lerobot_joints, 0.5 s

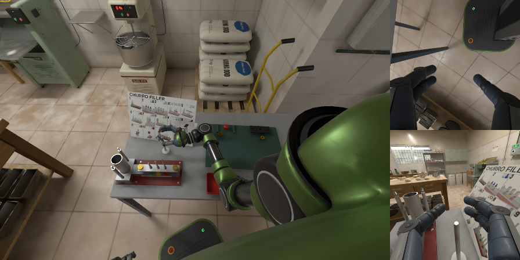R joints 12 7 77 85 -95 -5, 606 -101 1023, 72 69 -6, 69 -72 4, 34, tips 0 -26 145, 12 25 146, -12 25 147. L joints -4 -51 133 0 -106 0, 139 216 892, 27 -2 -96, -96 7 -27, 70, tips 0 44 145, 12 -43 147, -12 -43 147. Torso joints 736. Base. Head -28 54. Camera 96 -34 1731, 51 -27 -81, -47 -88 0
{"right_j1.pos": 11.6, "right_j2.pos": 7.1, "right_j3.pos": 77.5, "right_j4.pos": 85.3, "right_j5.pos": -95.0, "right_j6.pos": -5.1, "right_grip.pos": 27, "right_thumb_x.pos": 0.0, "right_thumb_y.pos": -26.0, "right_thumb_z.pos": 145.3, "right_index_x.pos": 11.5, "right_index_y.pos": 24.6, "right_index_z.pos": 146.2, "right_middle_x.pos": -11.5, "right_middle_y.pos": 25.0, "right_middle_z.pos": 146.6, "left_j1.pos": -4.5, "left_j2.pos": -51.1, "left_j3.pos": 132.9, "left_j4.pos": 0.0, "left_j5.pos": -106.0, "left_j6.pos": 0.1, "left_grip.pos": 55, "left_thumb_x.pos": 0.0, "left_thumb_y.pos": 43.9, "left_thumb_z.pos": 145.3, "left_index_x.pos": 11.5, "left_index_y.pos": -42.9, "left_index_z.pos": 146.5, "left_middle_x.pos": -11.5, "left_middle_y.pos": -42.9, "left_middle_z.pos": 146.5, "t1.pos": 735.5, "forward.pos": 0.0, "left.pos": 0.0, "turn_left.pos": 0.0, "pan.pos": -27.9, "tilt.pos": 54.4}

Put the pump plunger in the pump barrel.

{"right_j1.pos": 2.0, "right_j2.pos": -0.3, "right_j3.pos": 104.1, "right_j4.pos": 58.2, "right_j5.pos": -79.3, "right_j6.pos": 39.3, "right_grip.pos": 24, "right_thumb_x.pos": 0.0, "right_thumb_y.pos": -23.2, "right_thumb_z.pos": 144.8, "right_index_x.pos": 11.5, "right_index_y.pos": 23.2, "right_index_z.pos": 146.2, "right_middle_x.pos": -11.5, "right_middle_y.pos": 22.7, "right_middle_z.pos": 146.1, "left_j1.pos": -4.5, "left_j2.pos": -51.1, "left_j3.pos": 132.9, "left_j4.pos": 0.1, "left_j5.pos": -106.0, "left_j6.pos": 0.2, "left_grip.pos": 56, "left_thumb_x.pos": 0.0, "left_thumb_y.pos": 43.7, "left_thumb_z.pos": 145.3, "left_index_x.pos": 11.5, "left_index_y.pos": -43.3, "left_index_z.pos": 146.5, "left_middle_x.pos": -11.5, "left_middle_y.pos": -43.3, "left_middle_z.pos": 146.5, "t1.pos": 735.5, "forward.pos": 0.0, "left.pos": 0.0, "turn_left.pos": 0.0, "pan.pos": -27.9, "tilt.pos": 54.4}
